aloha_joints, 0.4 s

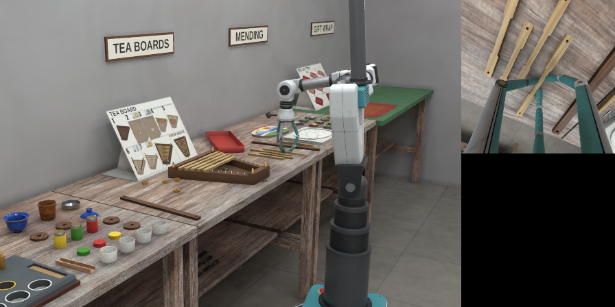R joints 73 97 -80 95 -89 78 -81, 388 -567 13, 0 0 -100, -18 -98 0, 21, tips 0 -6 199, 18 14 200, -17 14 200. Torso joints 284. Base. Camera -212 1920 687, 32 -91 -26, -94 -33 1
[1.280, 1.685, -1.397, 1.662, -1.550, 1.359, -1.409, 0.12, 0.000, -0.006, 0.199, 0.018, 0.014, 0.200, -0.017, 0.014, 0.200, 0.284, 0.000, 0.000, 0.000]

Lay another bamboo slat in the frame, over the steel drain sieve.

[1.325, 1.684, -1.289, 1.694, -1.546, 1.519, -1.445, 0.03, 0.000, 0.001, 0.197, 0.018, 0.010, 0.200, -0.018, 0.010, 0.200, 0.285, 0.000, 0.000, 0.000]
